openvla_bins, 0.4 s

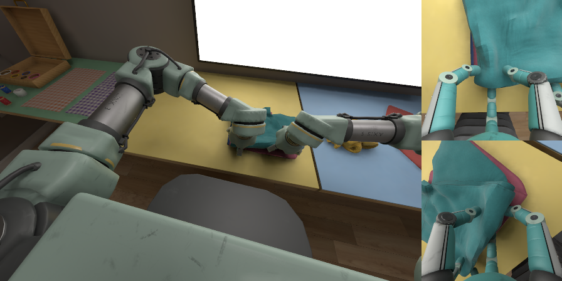R 281 18 578, 18 19 96, -13 98 -17, 45, tips 0 -30 147, 26 15 147, -26 15 147. L 120 3 587, 11 22 97, 93 -36 -3, 46, tips 0 31 147, 27 -16 147, -27 -15 147. Base. Camera 542, 0 -58 -81

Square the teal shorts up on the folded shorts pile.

125 137 114 128 128 128 80 128 128 128 128 128 128 128 128 128 123 135 115 128 128 128 81 128 128 128 128 128 128 128 128 128 128 128 128
